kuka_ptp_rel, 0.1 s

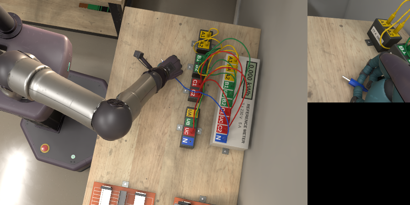R joints 12 72 35 106 -29 -8 -23, 444 245 7, -17 13 -98, 60 80 0, 0, tips 19 37 106, 19 56 108, 6 43 69, -10 40 61, -21 40 55. Torso joints 795. Base. Camera 540 -175 1435, -7 19 -98, 96 28 -2

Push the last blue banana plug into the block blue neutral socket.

PTP_REL {A1 0.28, A2 -1.12, A3 0.50, A4 0.56, A5 0.26, A6 0.56, A7 0.29}
SET_index({index_x 0.0, index_y -0.7, index_z -1.2})
